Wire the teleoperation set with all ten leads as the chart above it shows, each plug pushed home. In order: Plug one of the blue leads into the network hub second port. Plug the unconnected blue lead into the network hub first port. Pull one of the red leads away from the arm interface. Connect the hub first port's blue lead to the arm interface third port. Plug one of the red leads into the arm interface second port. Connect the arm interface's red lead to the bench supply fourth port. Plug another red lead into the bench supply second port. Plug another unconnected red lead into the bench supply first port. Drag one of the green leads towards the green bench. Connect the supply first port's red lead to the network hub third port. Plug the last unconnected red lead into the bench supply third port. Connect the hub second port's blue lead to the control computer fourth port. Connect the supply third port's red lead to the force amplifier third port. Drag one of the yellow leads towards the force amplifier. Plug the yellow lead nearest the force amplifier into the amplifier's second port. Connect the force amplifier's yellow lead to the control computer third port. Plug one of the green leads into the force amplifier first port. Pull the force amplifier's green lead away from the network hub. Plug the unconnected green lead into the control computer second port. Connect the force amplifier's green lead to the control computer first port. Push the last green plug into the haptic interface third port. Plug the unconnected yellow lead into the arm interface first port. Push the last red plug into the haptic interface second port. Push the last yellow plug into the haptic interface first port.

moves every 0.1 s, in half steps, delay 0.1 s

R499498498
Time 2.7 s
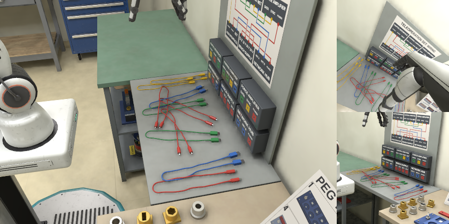C538 R486585492500600500599500517136t521485675i530648677m506649678r482650673l460647646e373523418

Ri499500500m500497500
Ri497500500m500473498r500485502l500497502
R499500498i494500500m501438479r501441491l502469509
Ri493500499m502424446r502416458l509424494
Rm503445439r503430424l510414454
Rm502477457r501468434l506446436
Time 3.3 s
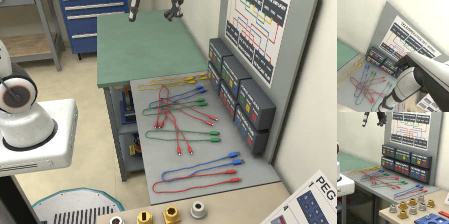C538 R486585492499600500599500516110t521484675i524647677m507585654r483588661l464608655e373523418

Rm501495484r501495466l501486452
Rm500499491l500501478
Rm500500494r501501498l501500494
Rm500500495l501500497 B500504500
Rl501501498 B499515500
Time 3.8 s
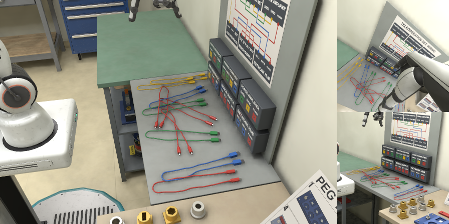C538 R486585492500600500599500517097t521484675i522643678m509562607r485557595l469554587e373523418

Rr500500499 B498529500
B497542500
B496551500
Rl500500499 B496557500
B496558500
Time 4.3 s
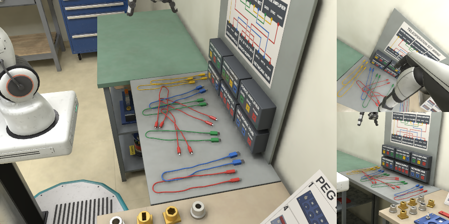C538 R482585509499600501599500517097t521484675i522643678m509562606r486557594l470555585e369523435

B496556499
B496549499
B497538500
B498525500
B500511500
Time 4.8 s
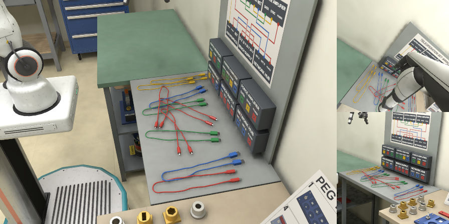C538 R476585536500600500599500516097t521484675i522643678m509562606r486557594l469555585e363523462

hold
hold
hold
hold
hold
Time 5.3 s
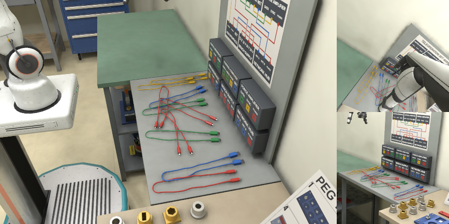C538 R475585539500600500599500516097t521484675i522643678m509562606r486557594l469555585e362523465

hold
R514508461504512498500t500502501i499500500
R529518425507524495500t500507501i500494500
R535522404508530494500t500511501i500490500
R536524402508534494500t500514501i500489500
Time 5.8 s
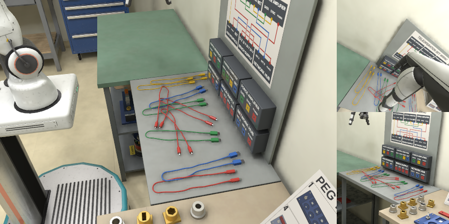C538 R478587532501600503600499508094t521486676i521641678m509562605r486557594l469555585e360523464

R537526399508534494500i500490500
R539524398508534492500i500489500
R539524398508534492500t500503498i500490499
R539526398506534493500t500508500i500490500
R537526399506534493500t500511500i500488495
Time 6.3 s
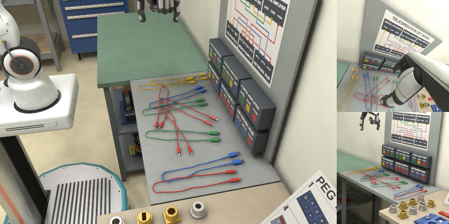C538 R488593509507599511598495480071t522501677i522624678m509562605r486557594l469555585e355524465

R538526401506534493500t500511500i500488489
R538526401506536493500t500510500i501488483
R537526399506536493500t500509499i502489484
R537526399506534493500t500509493i502489490
R538526401506534493500t500511486i501490496
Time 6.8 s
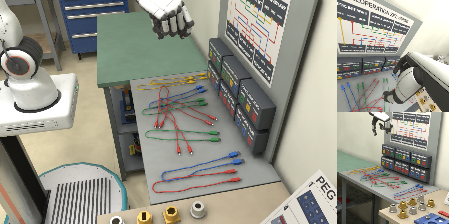C538 R501601480517597516584494447043t522517677i523602660m509562605r486557594l469555585e359523470

R538526401506536493500t501511479i501491499
R538526401506536493500t502511485i501495500
R538526401506536493500t502510492i501495500
R538526401506534493500t501509498i500495500
R538526401506534493500t500507499i500496500
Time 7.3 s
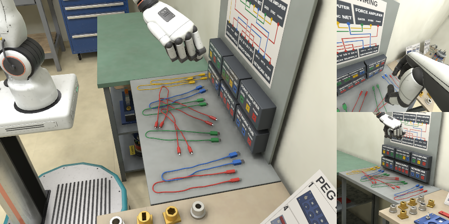C538 R512607456525595517566496425021t524533656i525591657m509562605r486557594l469555585e372522471

R536524402506534493500
R534522407506534493500t500502500
R531520419504530494500t500502500
R518512451500518496500t500503500
Rt500501500
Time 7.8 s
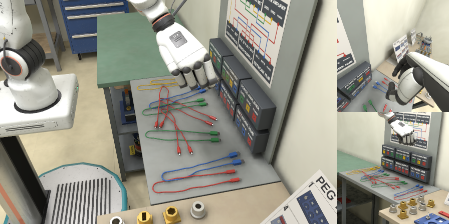C538 R524614429535592516538501408010t524543655i525587657m509562605r486557594l469555585e388524467

Rt501503499i501496498m500500499r500500499l501500499
R498498501t500502500i500499500m500500501r500500501l501500500
R499500498500502500500t500502499i500498499m500501500r500500499
R499504498t500501501i499501501m500500501r500500501
R498514501i500501500e500514500
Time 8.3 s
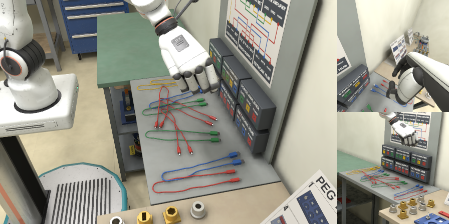C538 R525615426537592514535500406006t524546654i525586657m509562605r486557594l470555585e390524467

R498524501e498528501
R498532501e498538501
R498538501e500540500
R497550499e502542499
R497550499e504542498
